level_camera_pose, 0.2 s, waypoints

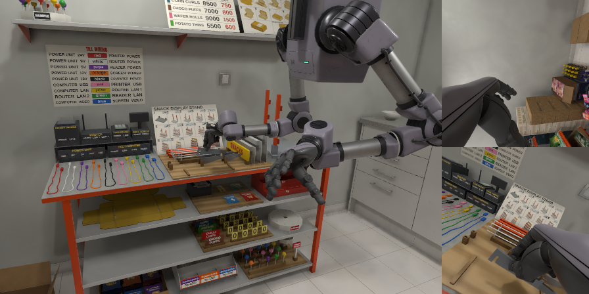R -60 426 1362, -25 96 8, -35 -16 92, 0, tips 15 41 123, 21 53 126, 5 52 125, -12 43 56, -28 40 51. L 169 280 564, 5 51 -86, 96 21 18, 96, tips 15 12 123, 26 -105 124, 5 -106 125, -16 -106 122, -40 -102 103. Base. Camera 555, 1 29 96, 100 -2 0
R485606590475596508465484592000t500500500i500500500m500500500r500500500l500500500 L542570391505551414596521518096t500500500i500500500m500500500r500500500l500500500 B500500500

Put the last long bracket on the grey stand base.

R508599589468595505471485594000t507540476i498474486m500480488r500499500 L542570391505552415596521518096
